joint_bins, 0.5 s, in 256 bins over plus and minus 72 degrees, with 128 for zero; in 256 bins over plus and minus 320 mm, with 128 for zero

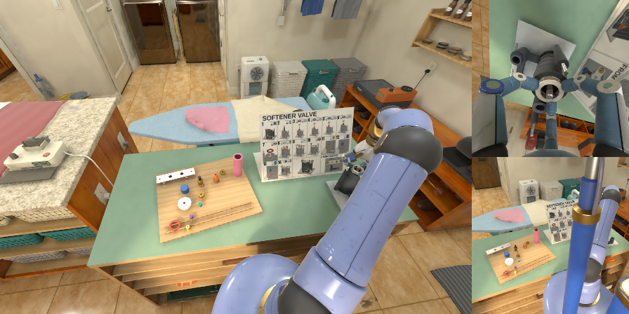R joints 49 47 10 69 -9 64 -30, 477 -406 130, 0 -3 -100, 99 -15 1, 37, tips 0 -27 133, 22 14 132, -21 14 133. Torso joints 574. Base. Camera 20 140 750, 69 -9 -72, -13 -99 0

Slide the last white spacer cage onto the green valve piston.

128 128 128 128 128 128 128 77 128 125 128 131 130 129 125 130 129 128 128 128 128
